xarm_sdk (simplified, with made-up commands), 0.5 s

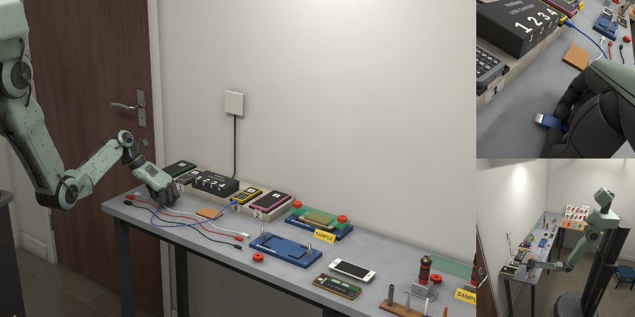R 615 -116 797, 21 -3 -98, -15 -99 0, 5, tips 22 38 128, 24 71 131, 8 53 89, -13 49 79. Base. Camera -976 -1083 1728, 85 37 -38, 40 -92 0
arm.set_servo_cartesian([614.7, -115.5, 797.3, -180.0, -12.1, -8.5])
arm.set_gripper_position(35)
arm.move_thumb(22.3, 38.1, 128.5)
arm.move_index(24.4, 71.1, 131.0)
arm.move_middle(8.1, 52.9, 89.4)
arm.move_ring(-13.5, 48.7, 79.3)
base.move(0.0, 0.0, 0.0)

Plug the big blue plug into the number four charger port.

arm.set_servo_cartesian([614.5, -115.6, 795.0, -180.0, -12.1, -8.4])
arm.set_gripper_position(0)
arm.move_thumb(23.4, 46.3, 124.6)
arm.move_index(25.8, 63.3, 126.3)
arm.move_middle(8.2, 52.2, 82.9)
arm.move_ring(-13.5, 48.8, 73.7)
base.move(-0.1, 0.0, 0.0)
